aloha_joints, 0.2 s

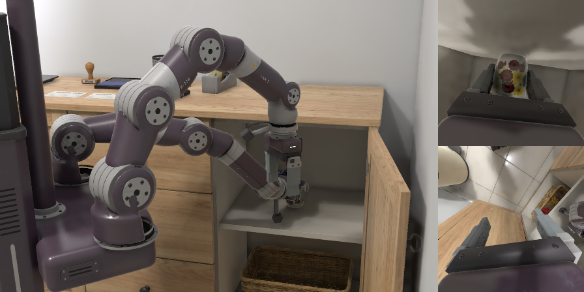R joints -9 22 19 85 0 55 15, 487 -122 678, 0 0 -100, 10 99 0, 94. L joints -10 85 8 43 74 -38 -48, 752 196 482, 77 46 -45, -51 86 0, 66. Torso joints 362. Camera -266 -1209 1191, 45 84 -30, 88 -48 -2
[-0.181, 1.489, 0.141, 0.742, 1.285, -0.660, -0.843, 0.70, -0.158, 0.381, 0.327, 1.480, -0.005, 0.951, 0.261, 1.00, 0.362]

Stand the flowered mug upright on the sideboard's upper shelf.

[-0.184, 1.500, 0.130, 0.736, 1.306, -0.666, -0.859, 0.64, -0.158, 0.381, 0.327, 1.480, -0.005, 0.951, 0.261, 1.00, 0.362]
